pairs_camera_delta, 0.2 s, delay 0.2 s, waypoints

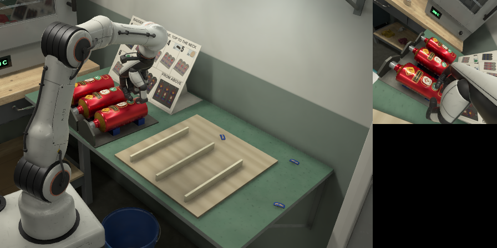R -190 -79 1635, 9 92 37, -63 -24 74, 16, tips 24 40 154, 25 93 156, 9 61 106, -14 57 94, -30 55 84. Base. Camera 949, 7 -83 -55

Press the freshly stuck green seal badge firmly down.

position x=+6 y=-2 z=-3 rotation rx=+0.4 ry=-0.2 rz=+0.1 grip=+3 thumb thumb_x=+0 thumb_y=-3 thumb_z=+0 index index_x=-1 index_y=+4 index_z=+1 middle middle_x=+0 middle_y=+0 middle_z=+0 ring ring_x=+0 ring_y=+1 ring_z=-1 little little_x=+0 little_y=+1 little_z=-1 | base forward=+0 left=+0 turn_left=+0.0
